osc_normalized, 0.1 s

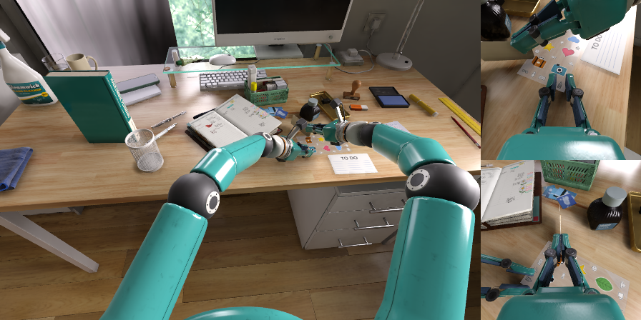R 756 -280 48, 71 49 -50, 57 -82 0, 0. L 671 -253 18, 37 -76 -53, -90 -44 0, 17. Camera 136 -2 603, 65 -2 -76, -4 -100 0

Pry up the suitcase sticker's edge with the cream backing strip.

[0.009, 0.000, 0.004, 0.000, 0.000, 0.000, 1.00, 0.000, 0.000, 0.000, 0.000, 0.000, 0.000, 0.66]
